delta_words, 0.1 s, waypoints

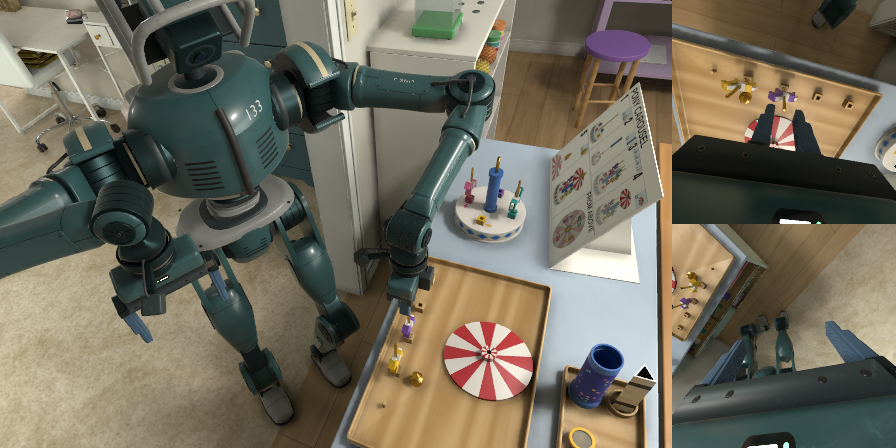R -290 567 391, 0 100 0, -84 0 -54, 110. L 55 792 535, -1 100 0, 39 0 92, 26. Base. Camera 940, -8 72 69, 99 11 0

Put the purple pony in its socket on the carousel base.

R right 0 L right 2 down 40 away 1 tipaway 0 B500500500
